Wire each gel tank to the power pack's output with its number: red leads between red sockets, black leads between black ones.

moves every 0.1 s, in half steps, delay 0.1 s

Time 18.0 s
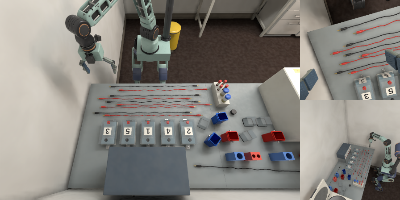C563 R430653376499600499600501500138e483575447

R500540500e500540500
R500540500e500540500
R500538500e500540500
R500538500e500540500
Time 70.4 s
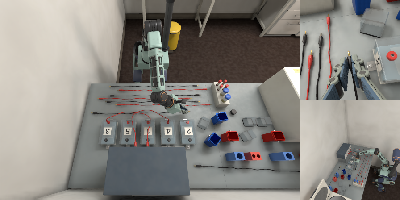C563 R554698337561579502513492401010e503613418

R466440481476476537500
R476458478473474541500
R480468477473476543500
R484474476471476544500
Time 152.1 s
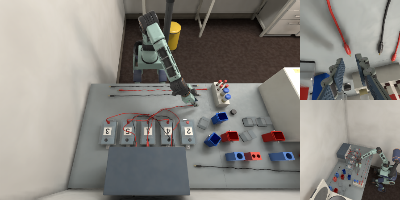C563 R577707353557582502496501600023e499612419

R500524502
R500512500
R500508500
R500504500
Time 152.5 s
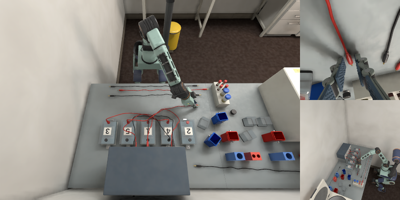C563 R577712352557582502495501600023e498613417

R500504500500500500477
hold
hold
hold
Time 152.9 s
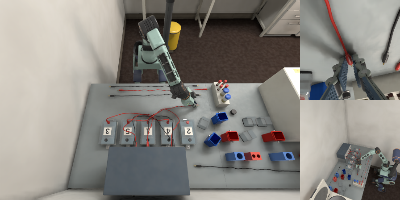C563 R577712353558582502495501600010e498613417

hold
hold
hold
hold
R484478499500506500500
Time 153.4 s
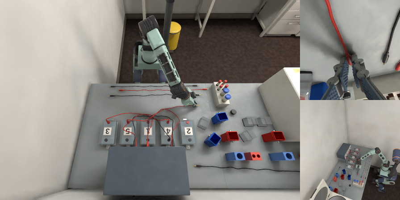C563 R577712353558582502495501600010e498613417

R467452498500514500500
R449428497500520500500
R433420497500526500500
R410426497500532500500
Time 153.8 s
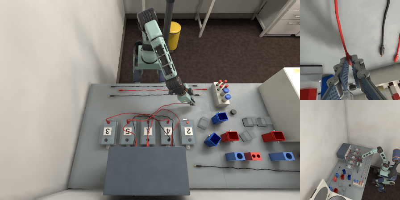C563 R567699352557582493510501599010e495605430

R392442498502538500500
R380454496502544500500
R374464497502546502500
R375468495509546503500
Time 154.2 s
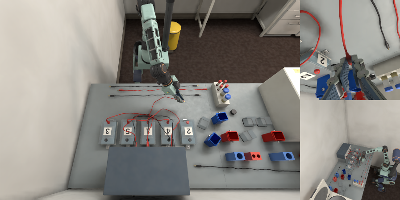C563 R541688351553581476541501591010e494598449

R375470491514546502500
R373470481516546501500
R375470471513546502500
R381472457503546504500
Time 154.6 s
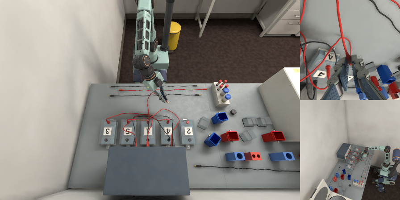C563 R514681348543584468569493572010e493597454

R382472449494548503500
R384472441487548504500
R387472434485548507500
R391472429489546506500
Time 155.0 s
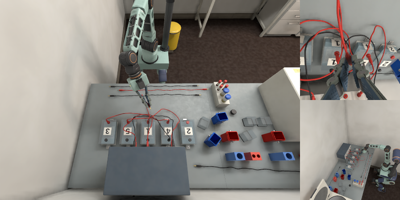C563 R489675335526582449590499543010e492597454

R394476425496546503500
R400482414498544502500
R414490403498540502500
R443502394498530500500
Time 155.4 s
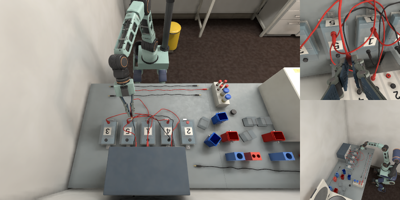C563 R467670317508582443599500513010e486601441

R467514388498520500500
R487520399498514502500
R500520415498508502500
R505514432496506501500
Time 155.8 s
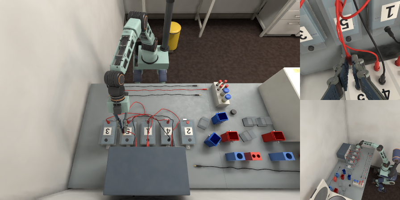C563 R463674296500582443600500501010e483612421

R503512449
R504506473
hold
hold
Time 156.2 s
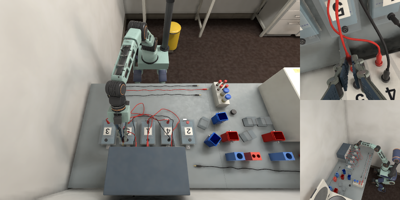C563 R463675289500581442600500500010e483616415

hold
hold
hold
hold
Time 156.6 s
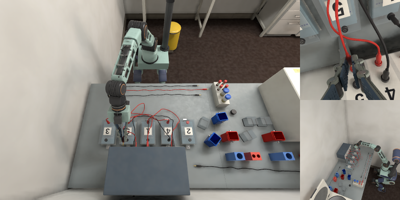C563 R463675289500581442600500500010e483616416

R501500492
R501500484
R501502482
R499502484
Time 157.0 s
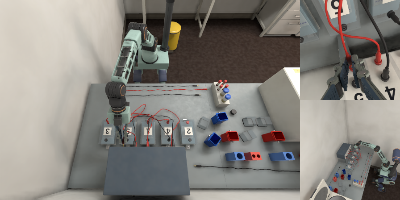C563 R463675287500581442600500500010e483618413

R499500480
R500500474
R501500467
R501500467
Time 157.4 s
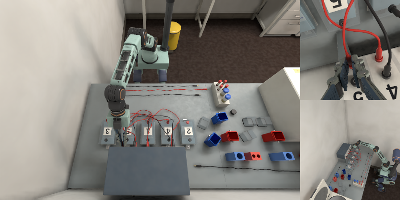C563 R463675283500582443600500500010e482623408

R500500474
hold
hold
R500500486
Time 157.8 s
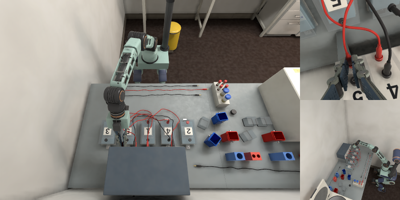C563 R463675283500583445600500500010e482625406

R499500494
R500500500
R500500502
R500500502
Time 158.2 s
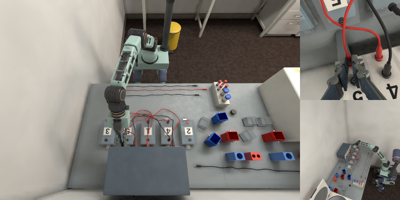C563 R463675283500581442600500500010e483621409

hold
hold
R500500502500500500514
hold
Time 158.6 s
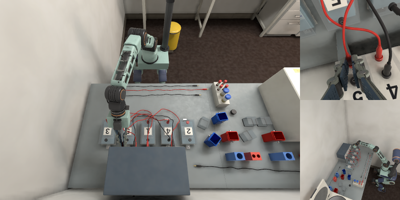C563 R463675283500581442600500500011e483621409

hold
hold
R500500500
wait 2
R500474514
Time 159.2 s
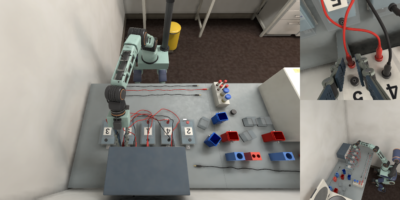C563 R463675283500581442600500500024e483621410

R499446533502500502500
R498428557505496505500
R494434574510488509500
R489464589519478519500
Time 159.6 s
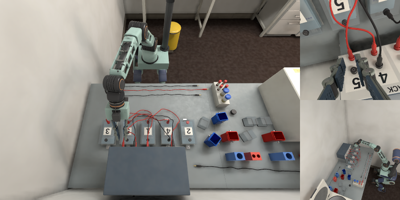C563 R463662294499583444600504504024e484614418

R482502598529468528500
R482526594534462531500
R479530591534460531500
R480534587534462533500
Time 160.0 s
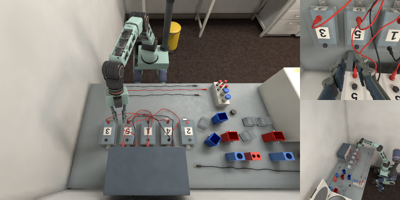C563 R459665315492592462592521532024e485608426

R480534585534462533500
R482532584534462533500
R480532583534462533500
R482530582534462533500
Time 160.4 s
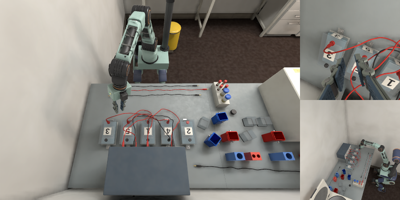C563 R454672333476595480572531562024e489604432

R481530580534462533503
R482530582534462533500
R482530584534462531500
R480530585534464531500
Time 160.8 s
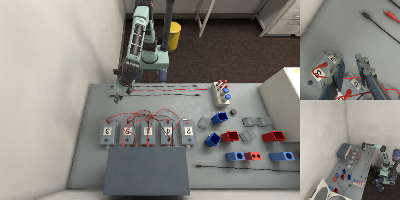C563 R450679351457590494543527586027e493601441

R478534585532464533500
R476544583532462533500
R473556578531464529500
R471572554526472524500
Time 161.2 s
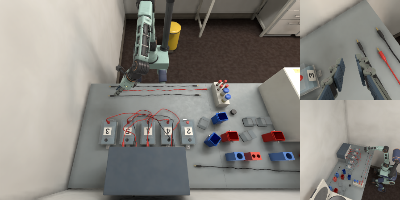C563 R445688368438578498512512599027e496598449

R469580530519480519500
R474574513512486512500
R481560505509490507500
R490534500
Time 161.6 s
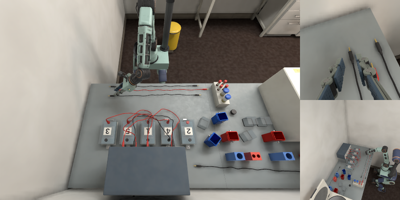C563 R439704373430571499499501600027e495600442

hold
hold
hold
R472520501500500500496
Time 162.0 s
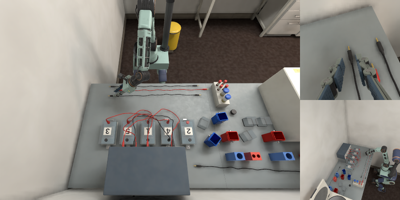C563 R439705372430571499499501600027e495600441

R447538501
R455536500
R482522499
R496514501
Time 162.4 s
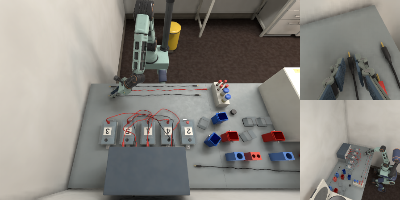C563 R431712372430571499499500600023e492602436

R500510500
hold
R500506500500500500500
R500506500500500500490
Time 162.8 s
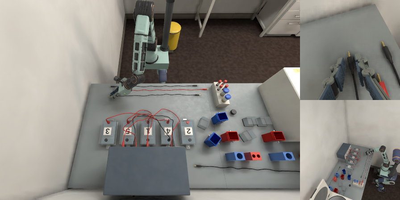C563 R431712372429571499499501600023e492603436

R500506500500500498490
R500506500500500498490
R500506498500500500485
hold
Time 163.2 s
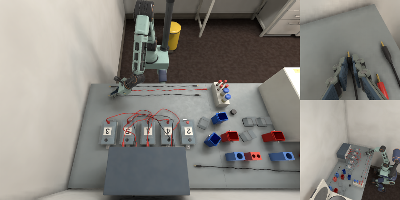C563 R431713373429570499499501600011e492603435

hold
R502504498500500498500
hold
hold
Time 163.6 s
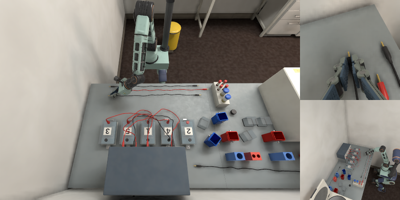C563 R431713373429570499500501600010e492603435

hold
R518482497497502492500
R534456496492506487500
R545430492486514480500
R548424482483518472500
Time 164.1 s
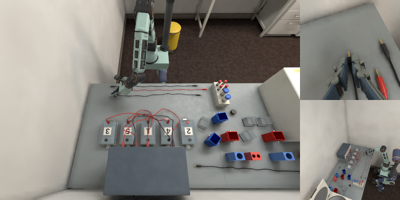C563 R435706372434575498503505600010e494600443

R540434463480522465500
R530452448477526459500
R522464437472528456500
R516472436473526458500
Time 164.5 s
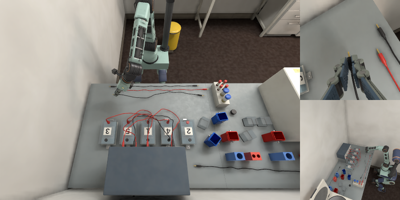C563 R444693363456589495523517596010e492599446

R511476435473526458500
R509478436473526458500
R510478437471526458500
R510478437471528458500
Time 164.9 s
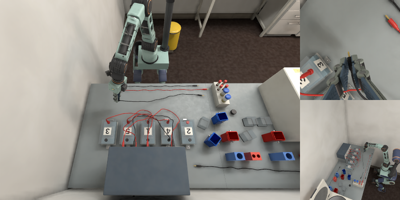C563 R446688350483597482548524584010e487601442

R510478437473528458500
R509478436473526458500
R511478435473526458500
R511478435472528456500
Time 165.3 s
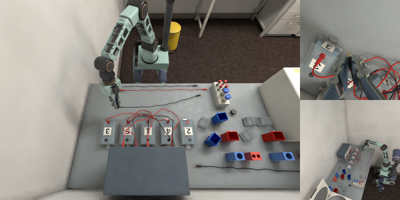C563 R448683336507593464571521567010e480603439

R512480429470528456500
R515486424473526458500
R522506415476522466500
R530528412481518473500
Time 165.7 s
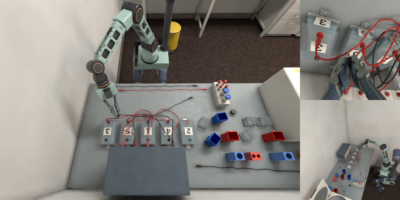C563 R451679320525578443587507549010e473607434

R529542422489512484500
R530544436495506493500
R529534444495502497500
R528522449498502498500
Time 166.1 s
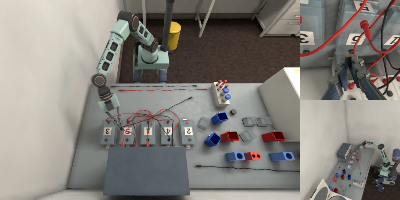C563 R457687304529571436591501542010e470613425

R523510454
R520504462
R512502478
hold
